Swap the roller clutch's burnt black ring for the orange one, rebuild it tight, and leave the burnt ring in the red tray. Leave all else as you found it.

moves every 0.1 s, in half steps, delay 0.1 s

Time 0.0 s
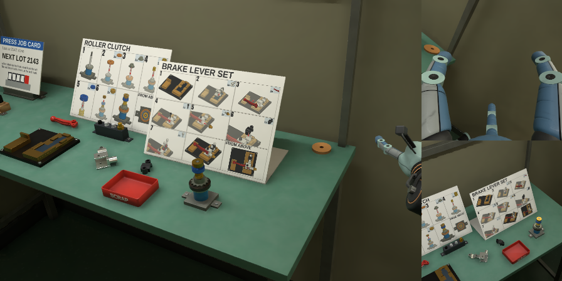C530 R613633462531507595595487470142t500418647i571541647m429541647e641559423

hold
R500496500
R500486500e501486498
R500478500e500476496
R500484500e497480497
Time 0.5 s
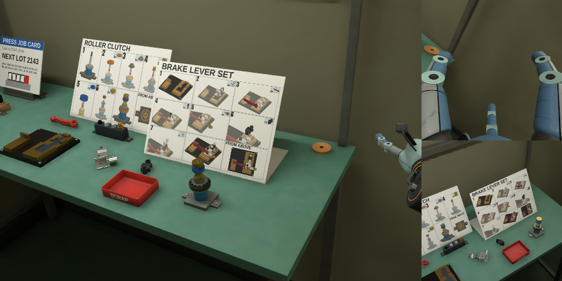C530 R613630462531507595595487470142t500418647i571541647m429541647e642557423

hold
hold
hold
hold
hold
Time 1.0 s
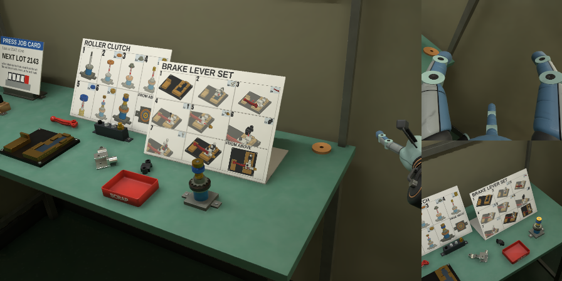C530 R613629462531507595595487470142t500418647i571541647m429541647e641555423

B504503503
B511510509
B519518516
B526525521
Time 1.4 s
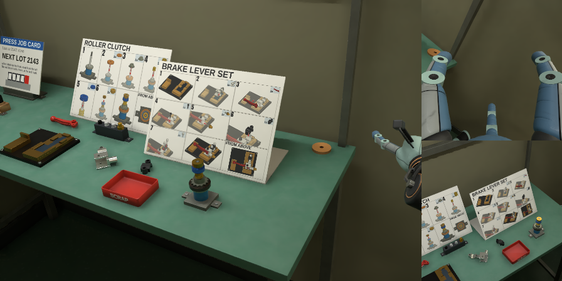C530 R609629462529507595595487472142t500418647i571541647m429541647e639555423

B532529525
B535531528
B535533529
B534532528
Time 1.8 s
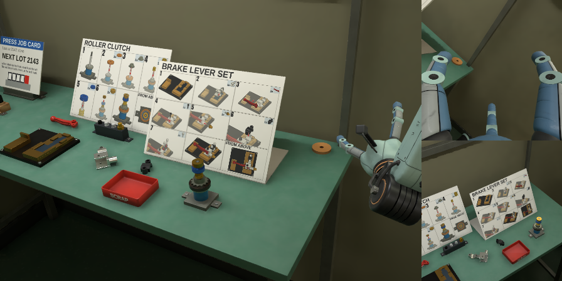C530 R586629461521507597597487480142t500418647i571541647m429541647e621555424

B530529525
R502500501 B525523520
B518516514
B510509508
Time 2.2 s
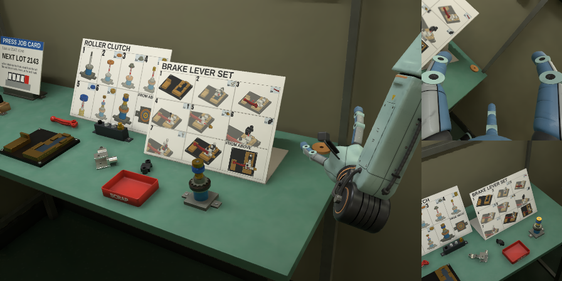C530 R566629458515507599598486486142t500418647i571541647m429541647e603555424

hold
B500500501
hold
B502502501
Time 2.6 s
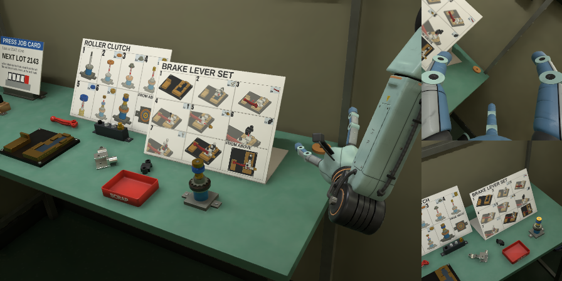C530 R565629458513507599598487488142t500418647i571541647m429541647e599555424

B503503502
B504503503
B504504503
B505504504
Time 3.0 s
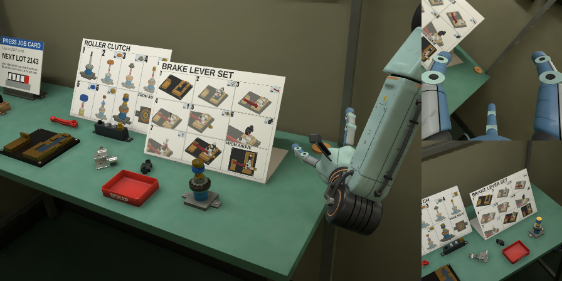C530 R563629457513507599598487488142t500418647i571541647m429541647e598555424

B506505504
B506505505
B506505505
B506506505
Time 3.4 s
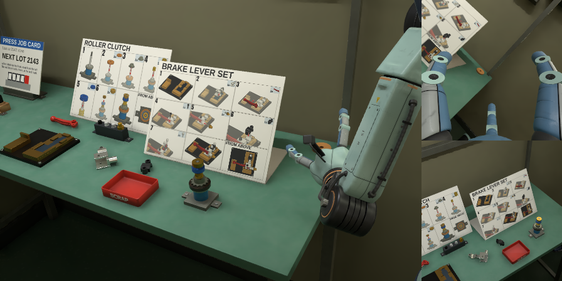C530 R559629457511507599599486490142t500418647i571541647m429541647e595555424

B507506505
B507507506
B507507506
B508507506
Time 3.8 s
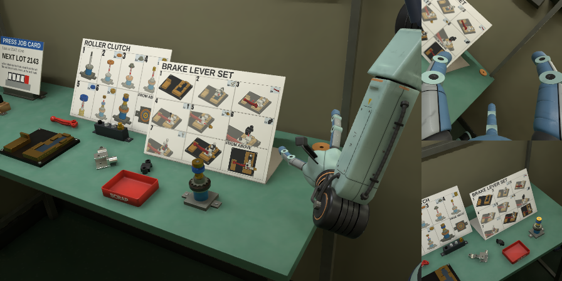C530 R554629456510507599599487491142t500418647i571541647m429541647e591555424

B508507506
B508507506
B508507506
B508507507
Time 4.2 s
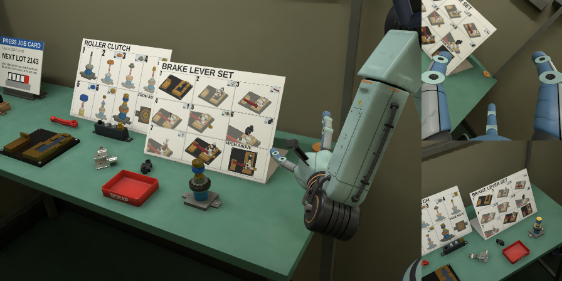C530 R549629455508507599599487493142t500418647i571541647m429541647e586555423

B507507507
B507507506
B507506506
B508506506
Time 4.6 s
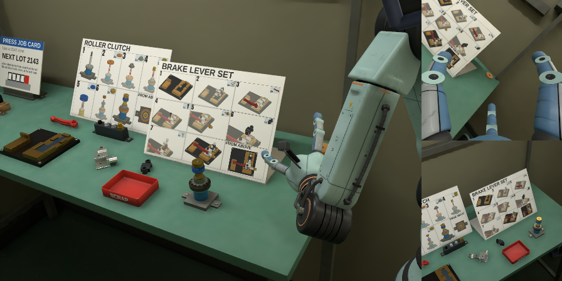C530 R544629453506507600599487495142t500418647i571541647m429541647e582555423

B507506505
B507506505
B506506505
B505505504
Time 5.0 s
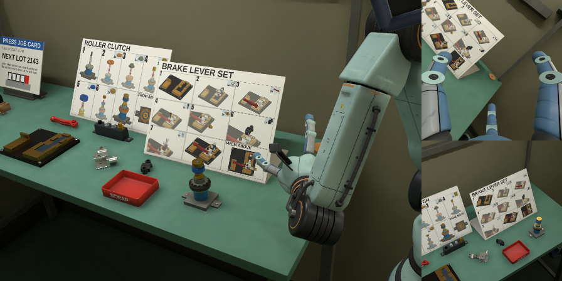C530 R539629452504507600599487497142t500418647i571541647m429541647e578555422

B505504504
B505504504
B504504503
B503503502
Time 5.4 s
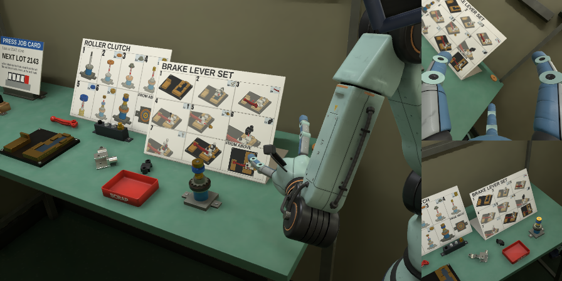C530 R536629452503507600599487498142t500418647i571541647m429541647e575555422

B502502502
B502502502
hold
hold
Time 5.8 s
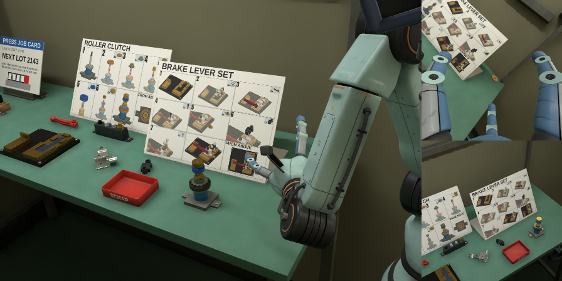C530 R535629451503507600599487498142t500418647i571541647m429541647e573555421

hold
hold
hold
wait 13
R492498503494500522500t500503500i497498500m503498500
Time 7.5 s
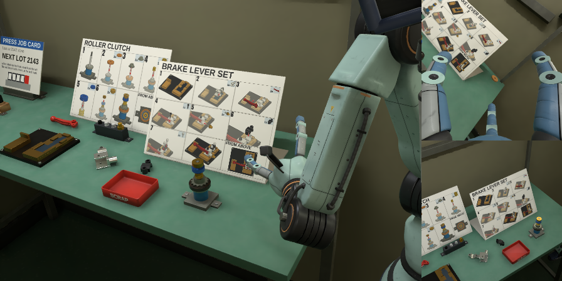C530 R535629451503507600599487498142t500418647i571541647m429541647e573555421

R485498508488500545500t500512500i490494500m510494500
R479498512480504568500i490494500m510494500
R472496513472506584500t500510499i491495499m509495499
R469494514469510589500t500507499i491495499m509495499
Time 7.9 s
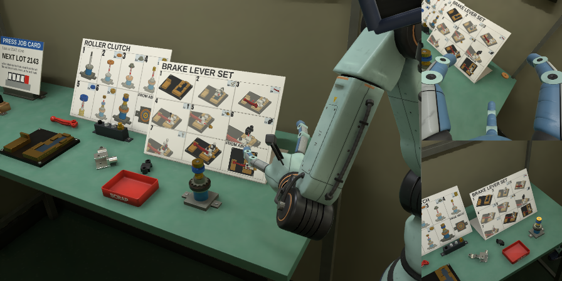C530 R531629453500519598596526495125t500429647i561535647m439535647e580553426

R471494515469514589500t500506500i490495500m510495500
R471496515468518589500t500505500i489494500m511494500
R471496515466522588500t500506500i489494500m511494500
R471496515464526587500t500507500i490494500m510494500
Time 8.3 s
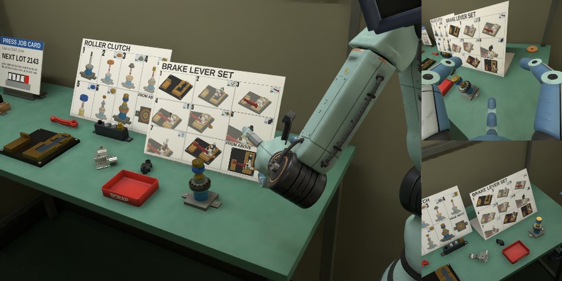C530 R525629456493536593564573477106t500436646i551530647m449530647e588551430

R473496516464530582500t500508500i490494500m510494500
R473496516462534582500t500509500i491494500m509494500
R471496515458536580500t500509500i496497500m504497500
R473496516457538577500t500509500i496498500m504498500
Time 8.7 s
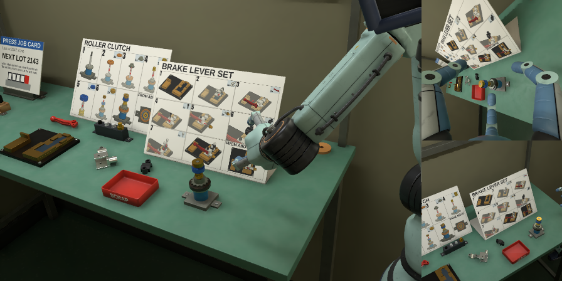C530 R518629459485553584500585447081t500445646i539523647m461523647e597550433

R473496516456542576500t500511500
R474498514453546573500t500501500i495498500m504498500
R474498514450548569500t500503500i499499500m501499500
R475498517449550567500t500502500i497498500m503498500
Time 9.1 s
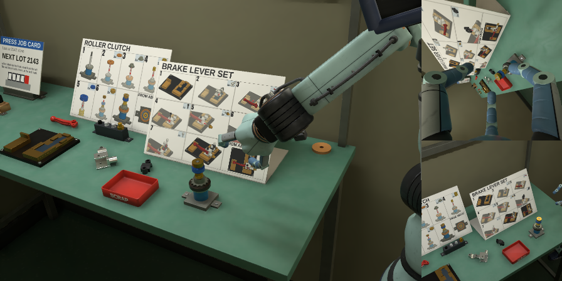C530 R512628462475567570440546435068t500456646i536521647m464521647e604549434

R477496516449552562500
R477498516446556559500t500501500i499500500m501499500
R475498515443558555500t500502500i502501500m498501500
R475498515443562551500
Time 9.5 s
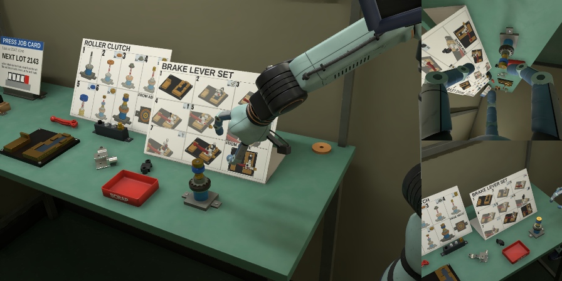C530 R506628465465576554409485462063t500458647i533519647m467519647e609549432

R478500514443566546500
R478502514441570541500
R480502515442574535500
R478502514443578528500
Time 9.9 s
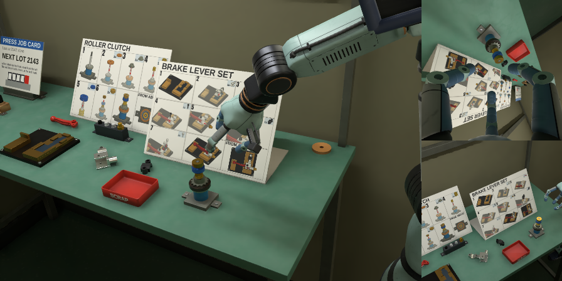C530 R500628468460584537421448532066t500459647i535520647m464520647e606548430

R478504514444580525500
R480504515447582519500
R481504513449584514500
R481506513453586511500
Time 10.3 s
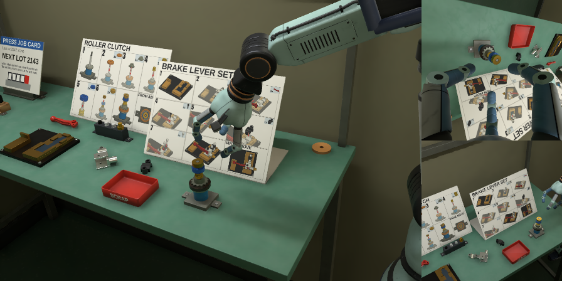C530 R496629471463589526461460583066t500459647i535520647m464520647e600549431

R481506513455588508500
R481504513459590503500
R482506511462590500500
R482506511464590497500
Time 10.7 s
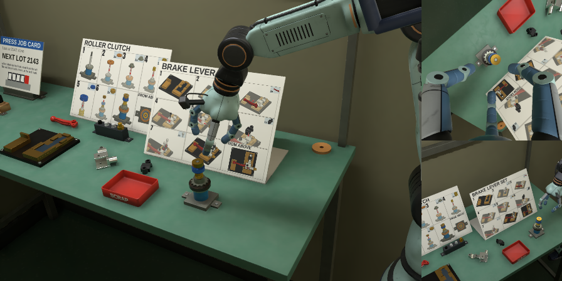C530 R492630473472595516527491596066t500459647i535520647m464520647e589551434

R483506512468590494500
R483506512473594492500
R482506511476594489500
R482506509480590486500
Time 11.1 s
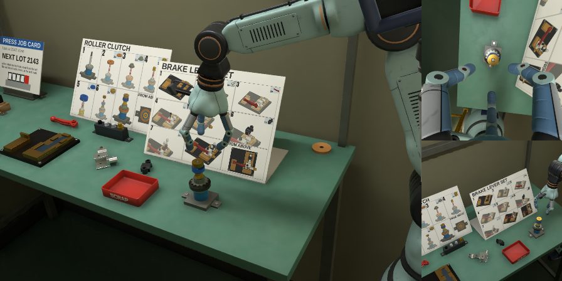C530 R489632476484598508583509555066t500459647i535520647m464520647e578555439

R484508510485586484500
R490506508491566487500
R494504504494540493500
R497500503497522497500
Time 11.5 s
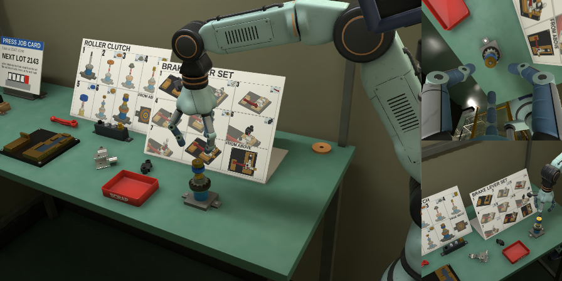C530 R486633477498600501600502497066t500459647i535520647m464520647e567561443

R499500502499514497500
hold
R500502500500502500500
hold
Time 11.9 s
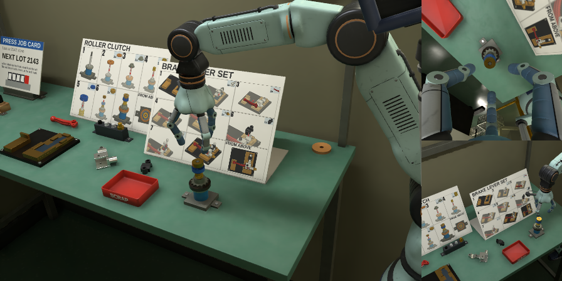C530 R485633478500600500599500484066t500459647i535520647m464520647e565562444

hold
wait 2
Re497494501
Re497488501
R498502499e496482500
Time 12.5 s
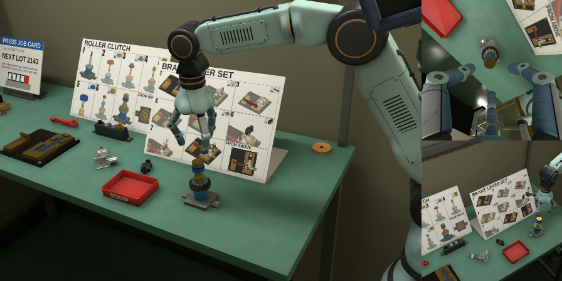C530 R485633478500600500599500484066t500459647i535520647m464520647e565561444

Re496480500
R500502500e495476502
Re495472502
Re495468502
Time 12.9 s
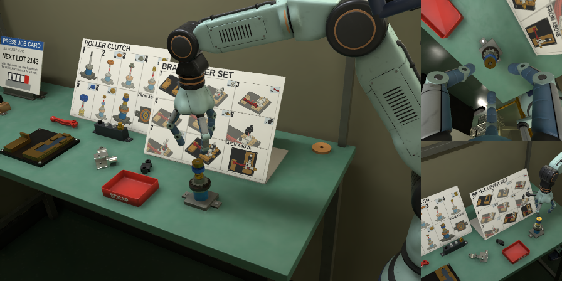C530 R485633478500600500599500484066t500459647i535520647m464520647e564557444

R500502500e492468503
Re492466503
Re492464503
Re489464504
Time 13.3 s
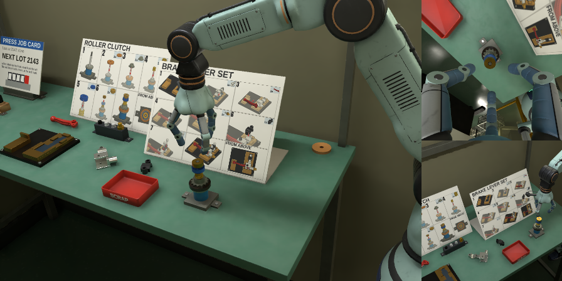C530 R485633478500600500599500484066t500459647i535520647m464520647e563550445

Re489464504
Re489464504
Re487462505
Re486460507
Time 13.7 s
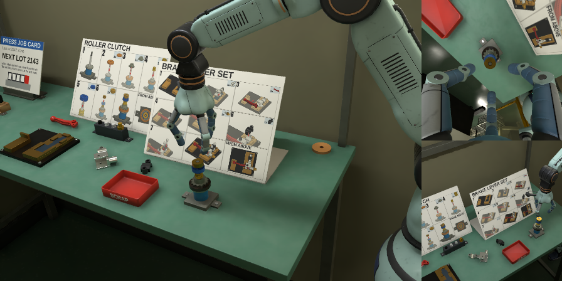C530 R485633478500600500599500484066t500459647i535520647m464520647e561542446

Re484460506
Re483460508
R500500500e484464506
Re487472505
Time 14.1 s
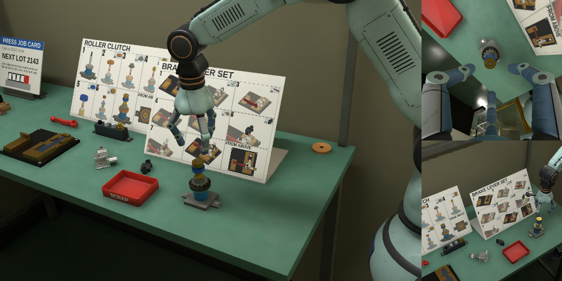C530 R485634478500600500599500484066t500459647i535520647m464520647e558533447

Re489480504
R501498498
R500494500e495488502
hold
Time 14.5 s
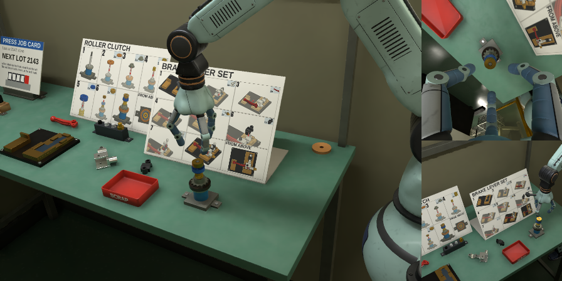C530 R485633478500600500599500484066t500459647i535520647m464520647e555528448

R497496501
hold
hold
hold
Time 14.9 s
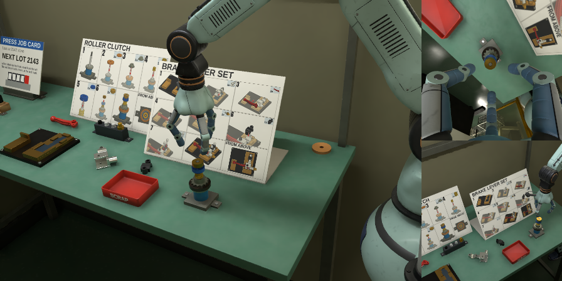C530 R485634478500600500599500484066t500459647i535520647m464520647e555528448

R497518503t500502500i498499500m502499500
R494540504t500512500i490494500m511494500
R494552504i490494500
R494554504t500501500i498499500m502499500
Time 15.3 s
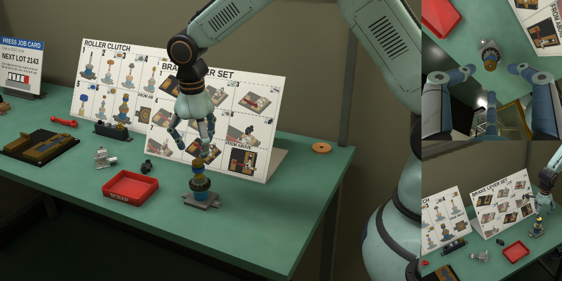C530 R485638478500600500599500484060t500462647i533519647m467519647e553529449

R497546503t500502499i496498499m503498499
R499534502
R500518500t500505499i496498499m505497499
Rt500503500
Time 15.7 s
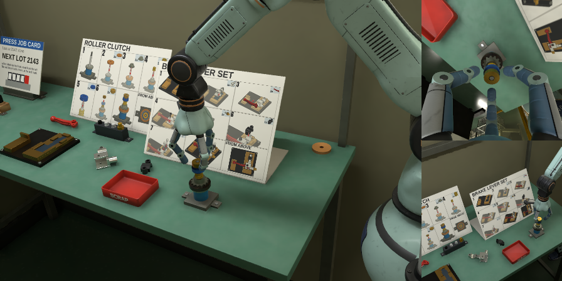C530 R484648479500600500599500484046t500469646i527515646m473515646e548533451

Rm502499500
R500500500
hold
Ri498499500m502499500
Ri499499500m501499500
Rt500503501i498499501m503499501
R498500499t500510501i492496501m503498501
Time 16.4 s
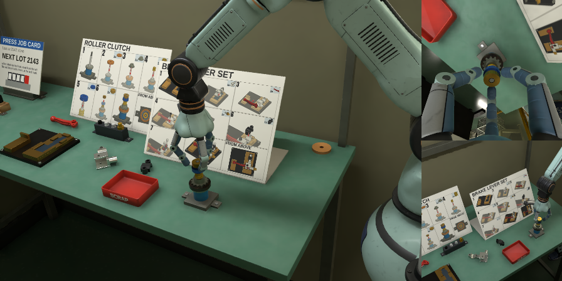C530 R484649479500600500599500484038t500472646i524514646m477513646e548534452

hold
Rt500505500i496498500m504497500
Rt500502499i498499499m502499499
Rt500505497i493495496m506497497
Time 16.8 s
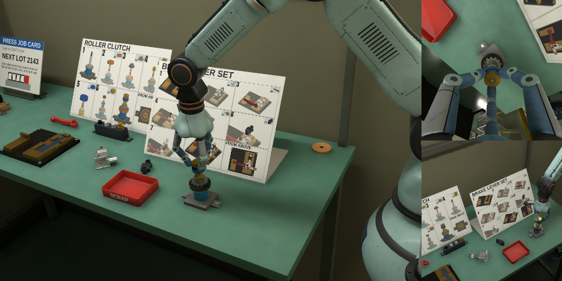C530 R484649479500600500599500484027t500479647i519512647m481511647e548534451

Rt500510496i488492494m510494495
Rt500508496i490493495m508495496
Rt500508497
R500498500500498500500m507496497
R500498500500496500500
R500498500500496500500
R500498500500492500500
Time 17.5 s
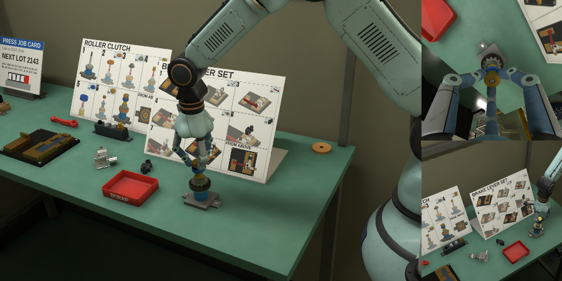C530 R484649479500600500599500485025t500480646i518511646m482510646e548534452

R501500498500488500500
R501500498500486500500i490492495m509497496
R500498500500488500500t500509496i489491494m510496496
R500498500500492500500t500510496i488490494m512496495
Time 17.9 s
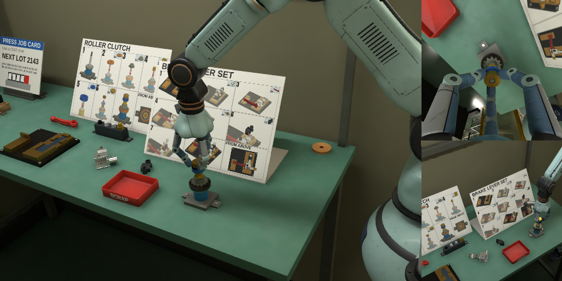C530 R484649479500600500600500493025t500480646i518512646m482509646e548534451

Rt500511495i488489493
Rm513497494
Ri489488493
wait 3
R501498498
hold
Ri489487493m513498495
hold
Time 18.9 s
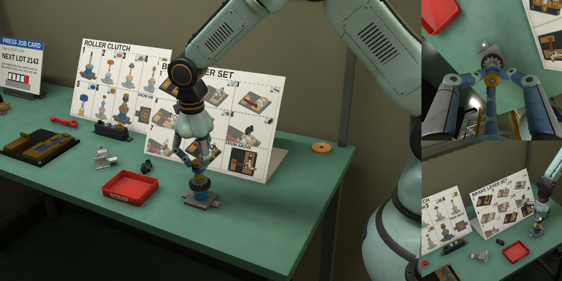C530 R484649479500600500600500496024t500481646i517512646m483509645e548534451

hold
R500498500t500517491i481482487m521493489
Rt500525486i473478478m529488481
R500496500500498500500i472477478m530488481
R500496500500494500500t500525486
R500496500500492500500i472476477m530489481
R500496500500490500500
R500496500500486500500
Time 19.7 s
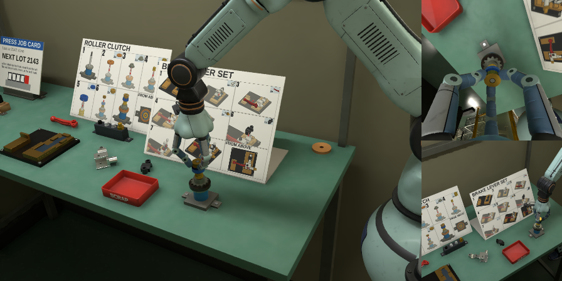C530 R484649478500600500600500500023t500481646i517512646m483508645e548534451

R500496500500484500500t500524486i473476478m529491482
R499496502500482500500
R499496502500482500500t500523487i475474479
R502496501500484500500t500523487i475473478m531493482
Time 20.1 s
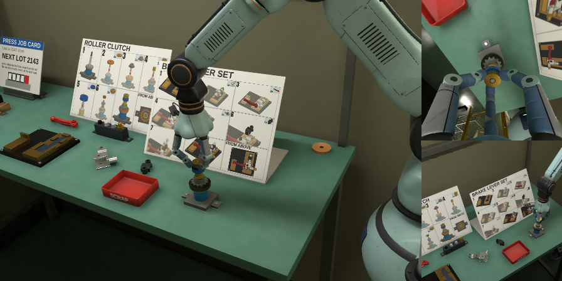C530 R484649478500600500599500513023t500482645i516513646m482506645e548534452

R502496501500484500500t500524487i474472477m532493481
R502498501500482500500
R502498501500482500500t500523487i472478478m533495481
R502498501500482500500
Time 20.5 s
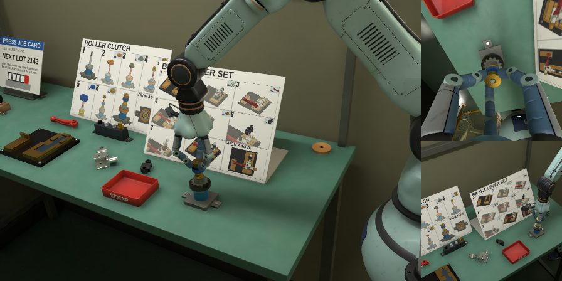C530 R483649478500600500597500523022t500483645i518509646m481506645e548534451

R502498501500482500500t500521488i474479480m533497482
R502498501500482500500
R502498501500482500500t500520489m532498482
R502498501500480500500
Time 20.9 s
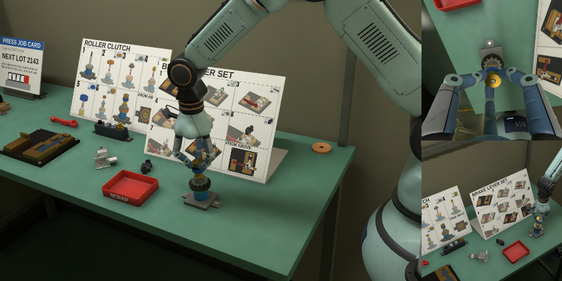C530 R483649478500600500594500534022t500483645i518510646m481506645e548534451

R502498501500480500500m532499483
R502498501500486500500
hold
Ri471485481m529494483
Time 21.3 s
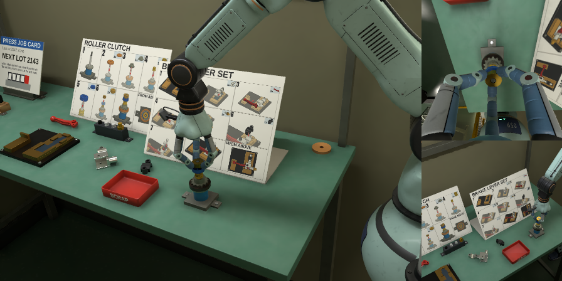C530 R484649478500600500590500544023t500483645i521504646m485512645e548534451

Rt500519490i469493482m524486484
R504496506500498500500t500516491i471502487m518481486
R504496506500490500500t500515492i471505488m515479488
R504496506500478500500t500514493i471507489m513479489
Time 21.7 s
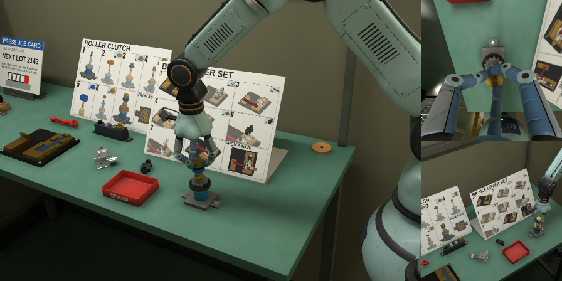C530 R483649478500600500589500546022t500484645i520496644m489518645e548534451

R504498506501468498500t500514493i471508489m514480489
R503498503501462498500t500513493i472508488m516481488
R504498502500450500500t500513493i473507489m518484488
R506500501500438500500t500512494
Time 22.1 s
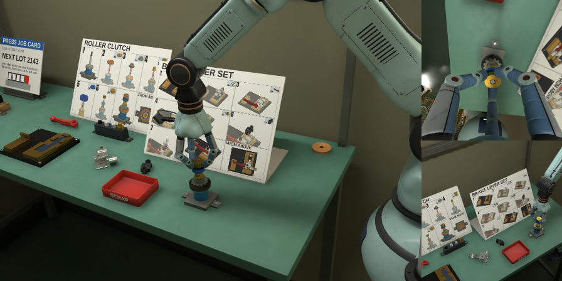C530 R483649479500600500574500568022t500484645i517504645m480512646e548534451

R506500501501420498500t500513493i475502488m523488487
R507500499501406498500m526490487
R509500500500400500500
R508498502500398500500
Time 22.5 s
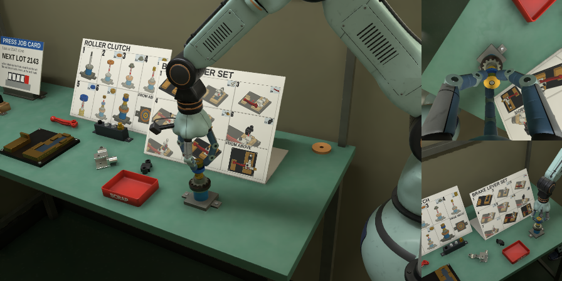C530 R483649478500600500520500598022t500483645i514509645m477508646e547534451

R507500503501394498500t500513494i477498488m527492486
R506500505501396498500
R504498506500396500500
R504500506500396500500
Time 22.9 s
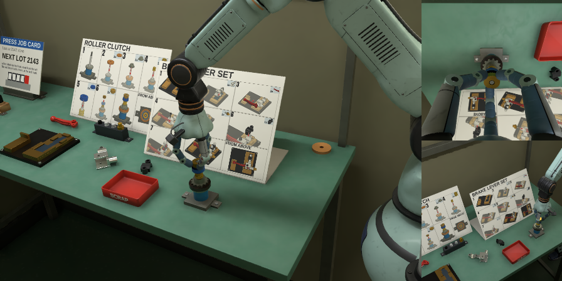C530 R484649478499600500436499577022t500483646i515509645m478508646e548533451

R501500507501396498500
R499500506501398498500t500512494m528492486
R498500508500396500500
R497500507500396500500
